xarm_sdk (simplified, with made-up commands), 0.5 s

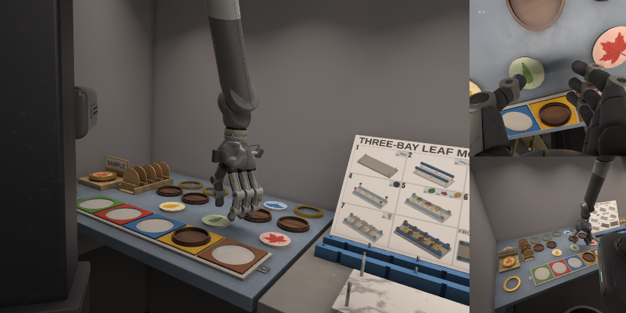R 219 -429 66, -1 1 -100, -94 -35 0, 72, tips 0 -49 176, 30 47 179, 0 47 178, -30 47 178. Base. Camera -583 -176 358, 94 -30 -19, -29 -95 7
arm.set_servo_cartesian([218.9, -429.3, 65.9, 179.8, 0.4, -69.4])
arm.set_gripper_position(404)
arm.move_thumb(0.0, -49.1, 175.7)
arm.move_index(30.3, 46.7, 178.5)
arm.move_middle(0.0, 46.7, 178.2)
arm.move_ring(-30.3, 46.8, 178.1)
base.move(0.0, 0.0, 0.0)

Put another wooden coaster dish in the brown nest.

arm.set_servo_cartesian([279.4, -524.7, 58.7, 179.9, -0.2, -39.0])
arm.set_gripper_position(408)
arm.move_thumb(0.0, -48.9, 175.9)
arm.move_index(30.3, 46.2, 178.2)
arm.move_ring(-30.3, 46.2, 178.1)
